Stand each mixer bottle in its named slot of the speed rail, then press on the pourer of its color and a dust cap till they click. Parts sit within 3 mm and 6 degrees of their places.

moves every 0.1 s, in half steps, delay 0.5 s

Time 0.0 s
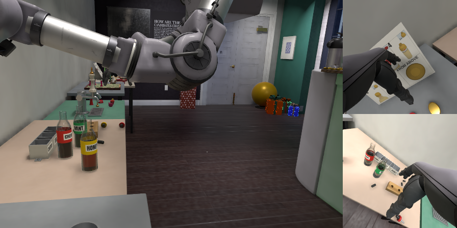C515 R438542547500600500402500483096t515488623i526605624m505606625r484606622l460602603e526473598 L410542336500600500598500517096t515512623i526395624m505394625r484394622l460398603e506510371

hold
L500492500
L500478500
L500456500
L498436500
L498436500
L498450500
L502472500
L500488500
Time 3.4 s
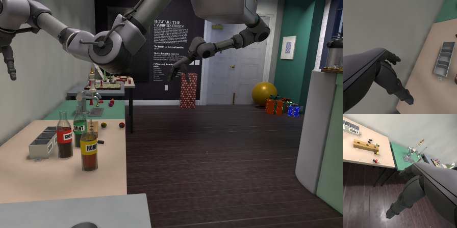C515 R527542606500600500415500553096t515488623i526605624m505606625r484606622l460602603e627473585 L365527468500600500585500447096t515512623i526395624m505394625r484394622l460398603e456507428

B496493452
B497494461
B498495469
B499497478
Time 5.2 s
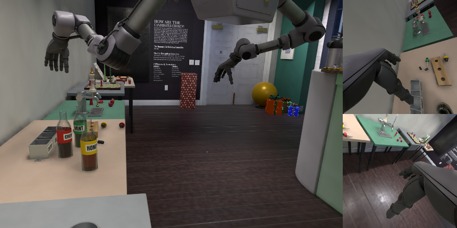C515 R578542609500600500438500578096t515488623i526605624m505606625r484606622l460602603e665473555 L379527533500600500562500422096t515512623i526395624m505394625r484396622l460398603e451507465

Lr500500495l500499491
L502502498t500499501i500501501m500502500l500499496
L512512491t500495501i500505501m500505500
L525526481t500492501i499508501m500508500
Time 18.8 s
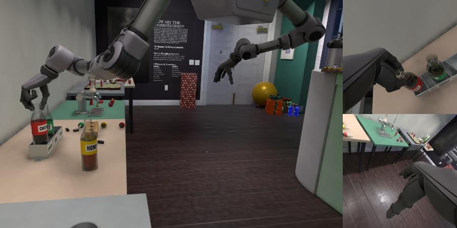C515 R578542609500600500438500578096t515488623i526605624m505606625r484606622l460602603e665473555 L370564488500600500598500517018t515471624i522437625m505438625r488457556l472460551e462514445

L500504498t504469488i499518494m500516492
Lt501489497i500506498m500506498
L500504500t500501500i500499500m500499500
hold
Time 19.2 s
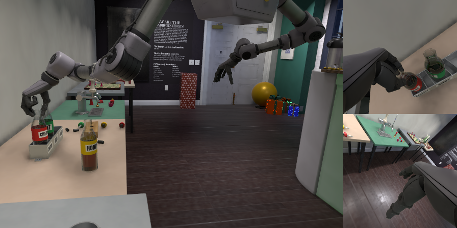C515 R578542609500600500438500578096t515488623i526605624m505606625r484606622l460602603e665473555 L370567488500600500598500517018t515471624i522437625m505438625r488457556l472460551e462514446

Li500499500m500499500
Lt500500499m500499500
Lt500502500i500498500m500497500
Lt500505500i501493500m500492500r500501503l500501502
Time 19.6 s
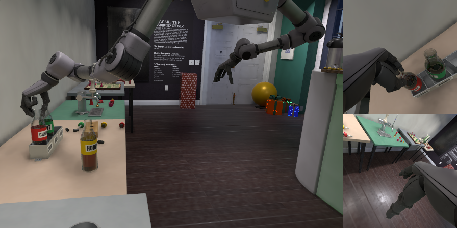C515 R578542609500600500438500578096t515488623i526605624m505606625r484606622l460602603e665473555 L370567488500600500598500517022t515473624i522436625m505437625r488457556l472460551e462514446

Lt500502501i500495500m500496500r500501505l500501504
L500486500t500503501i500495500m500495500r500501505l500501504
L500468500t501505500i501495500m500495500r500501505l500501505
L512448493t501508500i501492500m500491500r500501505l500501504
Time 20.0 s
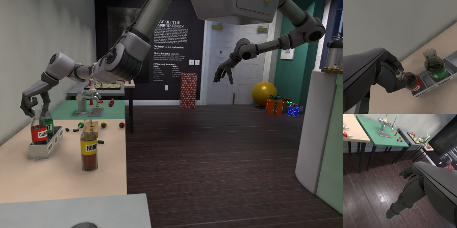C515 R578542609500600500438500578096t515488623i526605624m505606625r484606622l460602603e665473555 L370568488500600500598500517026t514475624i522433625m505434625r488457556l472460551e462514446

L531434484r500501504l500501503
L560442469l500500502
L586464459l500500501
L600488453r500500501
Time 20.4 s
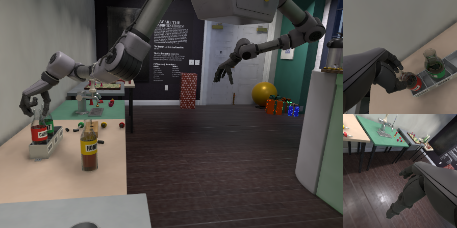C515 R578542609500600500438500578096t515488623i526605624m505606625r484606622l460602603e665473555 L370565488500600500598500517036t515479624i523427625m505428625r489459561l473462556e462514445

L606496450
L606498450
L606498450
L606500450
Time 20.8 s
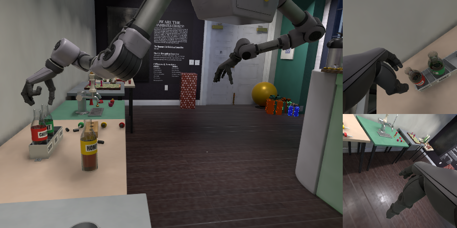C515 R578542609500600500438500578096t515488623i526605624m505606625r484606622l460602603e665473555 L381554483499600499598501517049t515485624i523421625m505421625r489460565l473462559e465512430

L604504451
L602512451
L596522455
L572530466
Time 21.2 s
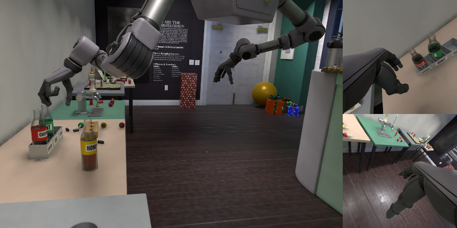C515 R578542609500600500438500578096t515488623i526605624m505606625r484606622l460602603e665473555 L402553473499600499598501517049t515485624i523421625m505421625r489460566l473462559e476507410

L541534482
L516526493
L504512498
hold
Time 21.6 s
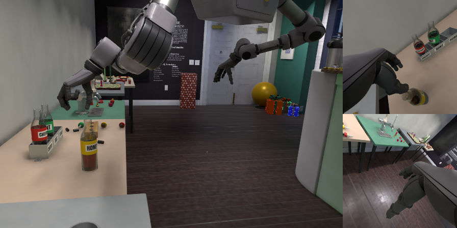C515 R578542609500600500438500578096t515488623i526605624m505606625r484606622l460602603e665473555 L425556462499600500598501517049t515485624i523421625m505421625r489460566l473462559e490501397

hold
L500518500t500499500i500501500m500501500
L500534500t500496500i500504500m500504500
L500542500t500495500i500505500m500505500
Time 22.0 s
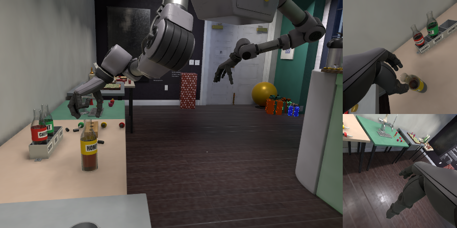C515 R578542609500600500438500578096t515488623i526605624m505606625r484606622l460602603e665473555 L428560461500600500598500517049t515485624i523421625m505421625r489460566l473462559e498502397

L498536500t500495500i500505500m500505500
L498524498t500496500i500505500m500505500
L500510500502500500500t500496500i499505500m500505500
Lt500496500i500505500m500505500
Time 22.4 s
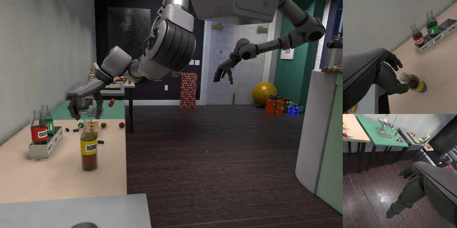C515 R578542609500600500438500578096t515488623i526605624m505606625r484606622l460602603e665473555 L428564461500600500598500517045t515483624i523423625m505423625r489460566l473462559e500503398

Lt500496500i499505500m500505500
Lt500496500i499505500m500505500
Lt500496500i499506500m500505500
Lt500496500i499506500m500505500
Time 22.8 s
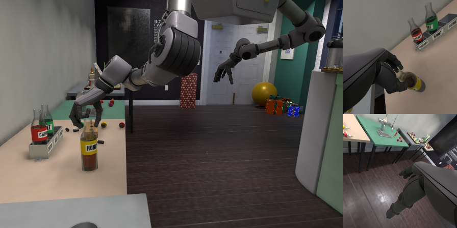C515 R578542609500600500438500578096t515488623i526605624m505606625r484606622l460602603e665473555 L428569461500600500599500517035t515479624i523429625m505429625r489460566l473462559e502505401

Lt499500500i499506500m500499500
Lt501488497i500506498m500505498r500500499
Lt503471490i499513495m500513494r500500497l500500498
Lt504466487i499514494m500515493
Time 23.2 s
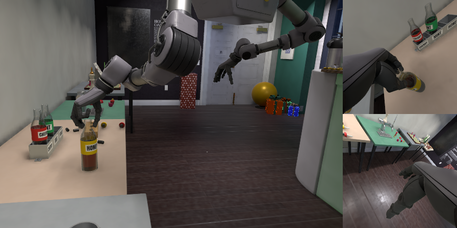C515 R578542609500600500438500578096t515488623i526605624m505606625r484606622l460602603e665473555 L428569461500600500599500517023t515474625i522436626m505435626r489460566l473462559e502505400

Li499516494m500516493r500500497l500500497
Lt504468487i499517494r500500497
Lt504467486i499518493m500517493l500500498
L500492500t504466485r500500497l500500498
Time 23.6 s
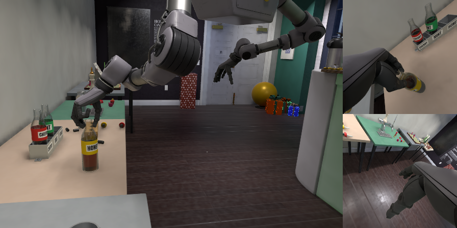C515 R578542609500600500438500578096t515488623i526605624m505606625r484606622l460602603e665473555 L428569461500600500599500517020t515473624i522438625m505437625r489460565l473462559e502505400

L500484500t504465485m500517492l500500498
L498468500t505462483i498520492m500519491r500499497l500499498
L498452502t506459479i498523490m500522488l500499498
L492432508t506458478r500499498l500499498
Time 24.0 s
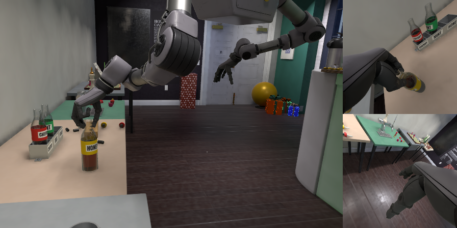C515 R578542609500600500438500578096t515488623i526605624m505606625r484606622l460602603e665473555 L428569461500600500598500517019t515471624i522438625m505437625r489460561l473462555e502505400

L485420519500500496500r500499498l500499498
L468430542500502494500
L451446567499504490500r500499499l500499499
L440468587499502488500
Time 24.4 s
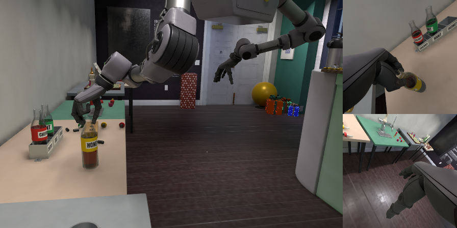C515 R578542609500600500438500578096t515488623i526605624m505606625r484606622l460602603e665473555 L428563461500600500598500517018t515471624i522438625m505437625r488459558l473461553e499503398

L435486592499502488500
L433494594499504488500
L433496594499504488500
L433494592501504488500
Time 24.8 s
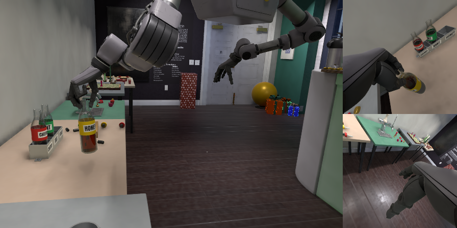C515 R578543609500600500438500578096t515488623i526605624m505606625r484606622l460602603e665473555 L422549468504600500599496516018t514471624i522438625m505437625r488458556l472460551e486503400

L433496592501504490500
L429496590503506490500
L428496586503506490500
L422498580508508492500
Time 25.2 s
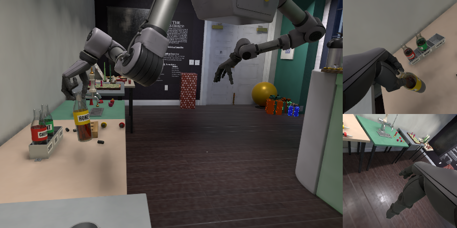C515 R578542609500600500438500578096t515488623i526605624m505606625r484606622l460602603e665473555 L408548490514599500598486514018t514471624i522438625m505437625r488457556l472460551e477517428

L414502575512512497500t508458478
L414504571510518507500
L415504569507522518500
L423502568503522524500
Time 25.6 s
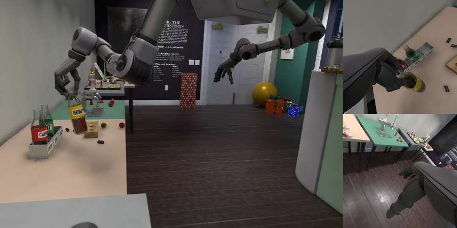C515 R578542609500600500438500578096t515488623i526605624m505606625r484606622l460602603e665473555 L396548506522598501597478510018t514471624i522438625m505437625r488457556l472460551e467517454

L429504564499520526500
L441504555497516524500
L454504542497512520500
L468502530499508516500
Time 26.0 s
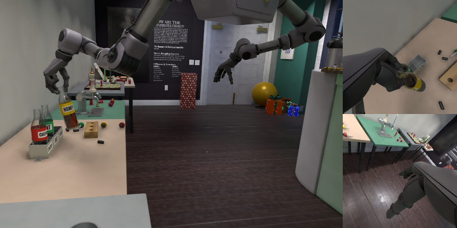C515 R578542609500600500438500578096t515488623i526605624m505606625r484606622l460602603e665473555 L378549521520598504598480497018t516471624i522438625m505437625r488457556l472460551e458511470

L477502519499506512500
L487500511
hold
hold
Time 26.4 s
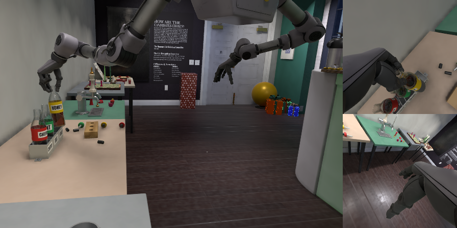C515 R578542609500600500438500578096t515488623i526605624m505606625r484606622l460602603e665473555 L365550533504600501599496484018t516471624i522438625m505437625r488457556l472460551e455505482

hold
hold
hold
L498498500
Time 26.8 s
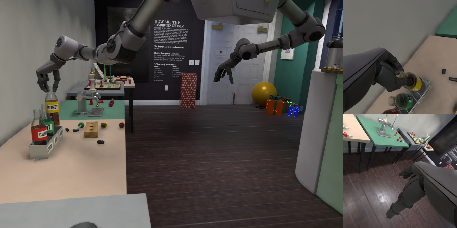C515 R578542609500600500438500578096t515488623i526605624m505606625r484606622l460602603e665473555 L362550535500600500598500483018t516471624i522438625m505437625r488457556l472460551e454503485

L496498498t505458479i498524490
hold
L498496500
hold
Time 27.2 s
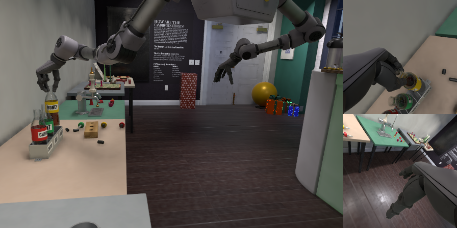C515 R578542609500600500438500578096t515488623i526605624m505606625r484606622l460602603e665473555 L362550535500600500598500483018t516471624i522438625m505437625r488457556l472460551e454503485

hold
L500506502
L500516504
L500534504
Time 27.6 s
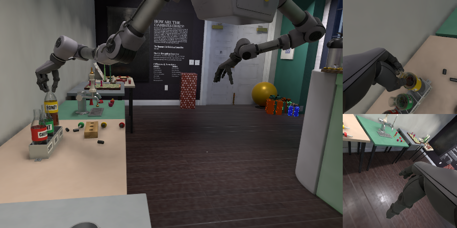C515 R578542609500600500438500578096t515488623i526605624m505606625r484606622l460602603e665473555 L362550535500600500598500483018t515471624i522438626m505437625r488457556l472460551e454503485

L498548502
L498556500
L500554500
L500544500
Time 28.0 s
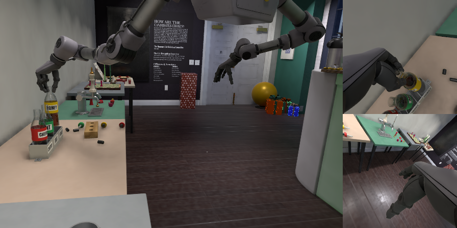C515 R578542609500600500438500578096t515488623i526605624m505606625r484606622l460602603e665473555 L362553535500600500598500483018t515471624i522438626m505437625r488457556l472460551e454503485

L500530500
L498514500
hold
hold
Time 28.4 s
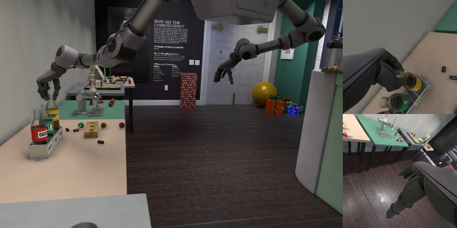C515 R578542609500600500438500578096t515488623i526605624m505606625r484606622l460602603e665473555 L362563535500600500598500483018t515471624i522438626m505437625r488457556l472460551e454502488

hold
L500502500t504471489i499516494m500515493
Lt501493498i500504499m500504499
Lt500501500i500499500m500499500
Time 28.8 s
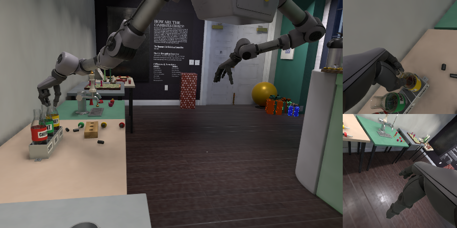C515 R578542609500600500438500578096t515488623i526605624m505606625r484606622l460602603e665473555 L362567535500600500598500483018t515471624i522438626m505437625r488457556l472460551e454501489

hold
Li500499500m500499500
L500502500t500500499i500499500m500499500
Lt500502500i500496500m500497500
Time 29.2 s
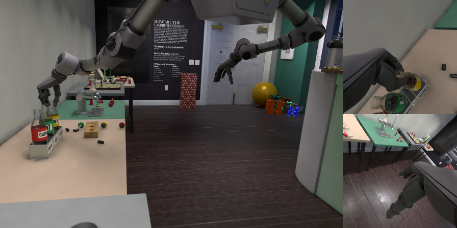C515 R578542609500600500438500578096t515488623i526605624m505606625r484606622l460602603e665473555 L362567535500600500598500483020t515473624i522437626m505437625r488457556l472460551e454501489

Lt500506500i501492500m500493500r500501504l500501503
Lt500507500i501492499m500491499r500502506l500501504
Lt500504500i500495500m500495500r500503507l500501504
Lt500501500i500499500m500499500r500501505l500501505
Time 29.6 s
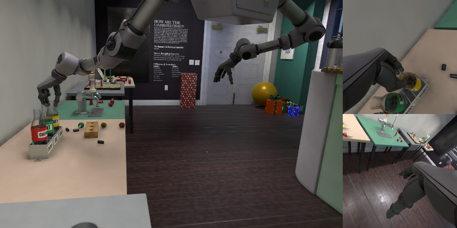C515 R578542609500600500438500578096t515488623i526605624m505606625r484606622l460602603e665473555 L362568535500600500598500483024t515474624i522435626m505435626r488457556l472460551e454501489

L500492500t500499500r500500504
L500480500l500501503
L500462500l500501502
L500444500r500500501
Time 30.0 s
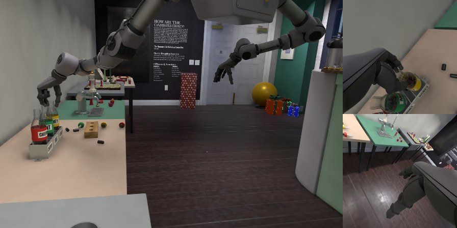C515 R578542609500600500438500578096t515488623i526605624m505606625r484606622l460602603e665473555 L362568535500600500598500483038t515480624i523427625m505427625r489460562l473461555e454501489

L500440500
L500452498
L500472500
L500488500
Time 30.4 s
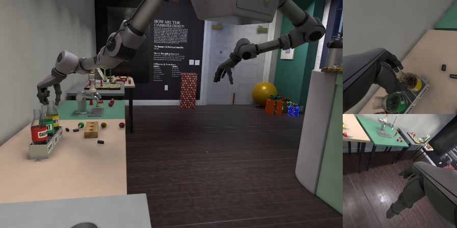C515 R578542609500600500438500578096t515488623i526605624m505606625r484606622l460602603e665473555 L362564535500600500598500483037t515479624i523428626m505427625r489460565l473462559e454502488

hold
hold
hold
B503501497
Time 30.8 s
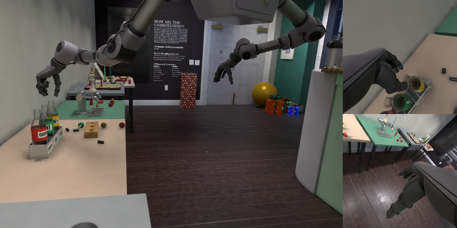C515 R578542609500600500438500578096t515488623i526605624m505606625r484606622l460602603e665473555 L362554535500600500598500483037t515479624i523428626m505427625r489460566l473463560e454503486

B512505489
B525510478
B539515466
B550518457
B557520449
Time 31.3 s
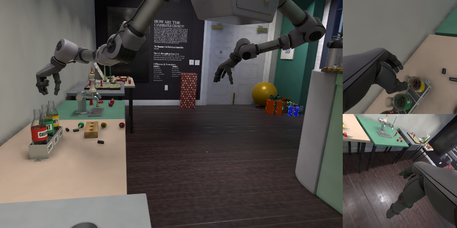C515 R578543609500600500438500579096t515488623i526605624m505606625r484606622l460602603e665473555 L362554537500600500598500482037t515479624i523428626m505427625r489460566l473463560e454503486

B561521446
B561522446
B557520451
B550518456
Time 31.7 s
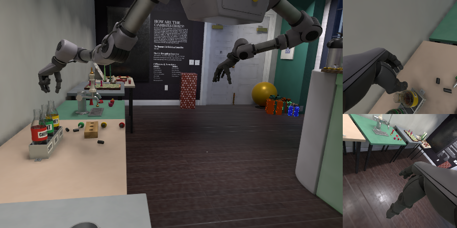C515 R576543614500600500445500584096t515488623i526605624m505606625r484606622l460602603e658473553 L355554560500600500597500474037t515479624i523428626m505427625r489460566l473463560e442503502

B541515463
B527510475
B513505487
hold
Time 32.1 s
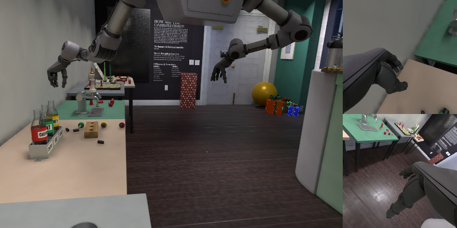C515 R573542624500600500458500591096t515488623i526605624m505606625r484606622l460602603e646473551 L346554604500600500592500460037t515479624i523428626m505427625r489460566l473463560e424503534

hold
hold
hold
hold
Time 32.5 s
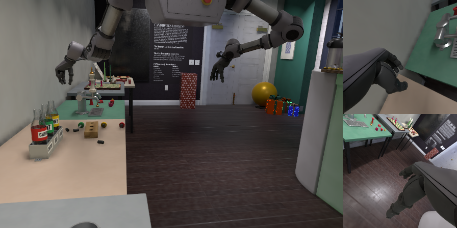C515 R573542629500600500466500594096t515488623i526605624m505606625r484606622l460602603e639473551 L345554628500600500588500453037t515479624i523428626m505427625r489460566l473463560e417503551

hold
L509512487500496498500t500502500i500497500m500498500
L521526473500490496500
L536546452498482492500i500498500m500498500
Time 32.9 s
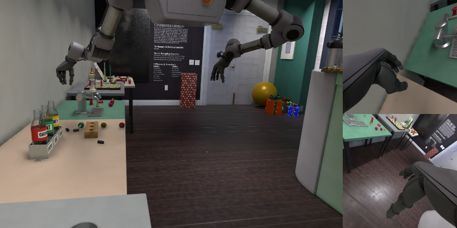C515 R574542629500600500466500594096t515488623i526605624m505606625r484606622l460602603e640473551 L346554627500600500588500453037t515479624i523428626m505427625r489460566l473463560e418503551

L545558440497474488500
L552568429497470486500
L554570427497470486500
L556572427495470486500
L556572427495470484500
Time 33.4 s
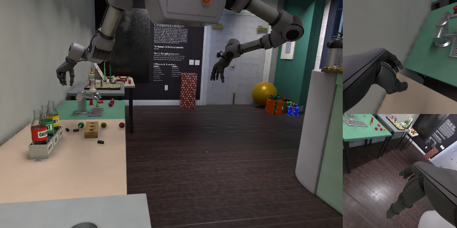C515 R573542629500600500466500594096t515488623i526605624m505606625r484606622l460602603e640473551 L348557623502600500590498457040t515481624i523425626m505426625r489460566l473463560e420507546

L554574427495472486500
L552576427497472486500
L549578433497474488500
L541580444497476488500
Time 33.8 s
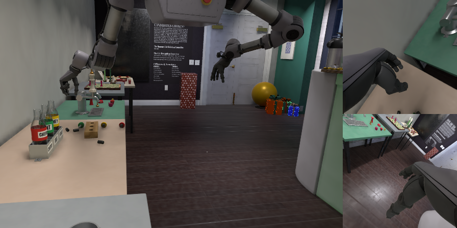C515 R573542629500600500466500594096t515488623i526605624m505606625r484606622l460602603e640473551 L359571609511599500597489476041t515481624i523425626m505425625r489460566l473463560e426515535

L526568463498484492500
L513548481
L506526494
L502510500500500500500
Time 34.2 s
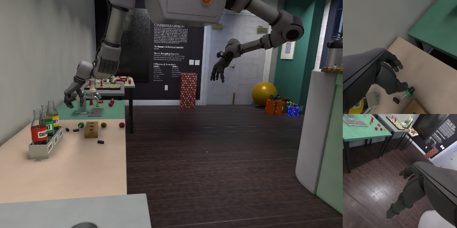C515 R573542629500600500466500594096t515488623i526605624m505606625r484606622l460602603e640473551 L371586594521598501598479497041t515481624i523425626m505425625r489460566l473463560e432520525

hold
hold
hold
hold
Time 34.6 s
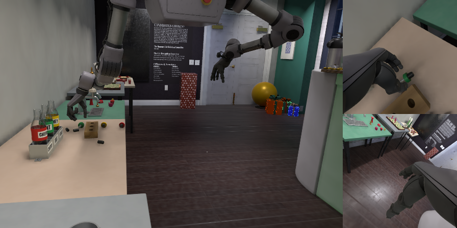C515 R573542629500600500466500594096t515488623i526605624m505606625r484606622l460602603e639473551 L376599587525597502596475506041t515481624i523425626m505425625r489460566l473463560e434521524

L502498498
hold
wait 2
L500500502
hold
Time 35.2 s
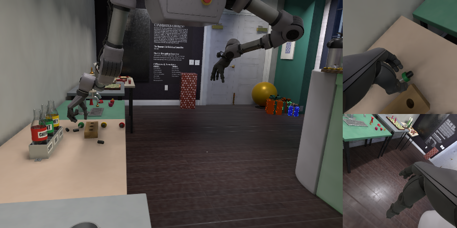C515 R573542629500600500466500594096t515488623i526605624m505606625r484606622l460602603e640473551 L376599587525597502597475506041t515481624i523425626m505425625r489460566l473463560e434521524

L500506500
L498516498
L496524498
L492528498
L490528501
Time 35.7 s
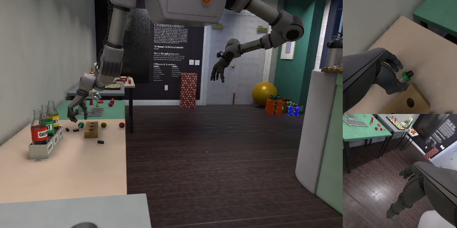C515 R573542629500600500466500594096t515488623i526605624m505606625r484606622l460602603e639473551 L376599587525597502597475506041t515481624i523425626m505425625r489460566l473463560e434521524

L492530498
L502530494t503493501
L510528491498498500500t505487501
Lt507483501
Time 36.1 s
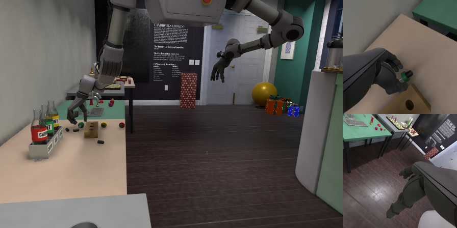C515 R573542629500600500466500594096t515488623i526605624m505606625r484606622l460602603e640473551 L375603587525597502597475506045t513485624i523425626m505425625r489460566l473463560e434520526

Lt507480500
Lt508477499
Lt509475499
Lt510473498
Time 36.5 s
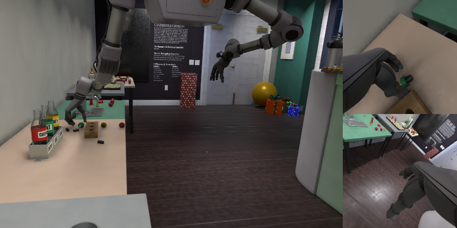C515 R573543629500600500466500594096t515488623i526605624m505606625r484606622l460602603e639473550 L372604588528596502596472506054t510494624i523425626m505425625r489460566l473463560e431519529

Lt511472497
Lt511470496
Lt511468496
Lt512467495
L512522491t512466494
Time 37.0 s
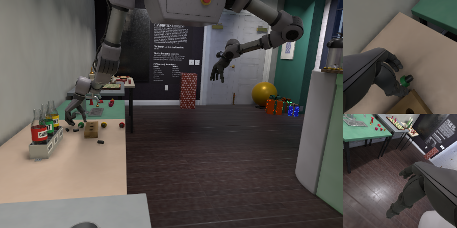C515 R573543629500600500466500594096t515488623i526605624m505606625r484606622l460602603e639473551 L373604588529596502595471506052t511492625i523425626m505425625r489460566l473463560e431519529

L512514491t513464493
L512504493t512463492
L510496495t512467492
L506486502t502495499
L500488500t498506503
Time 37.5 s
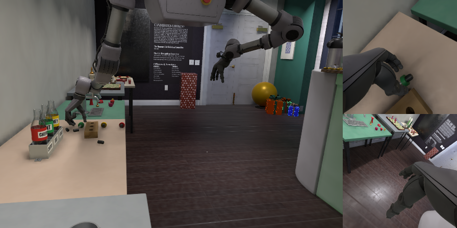C515 R573543629500600500466500594096t515488623i526605624m505606625r484606622l460602603e639473551 L373604588530595502595470505050t512490625i523425626m505425625r489460566l473463560e431519529

Lt493520506
Lt493519504
Lt495514502
Lt497507501
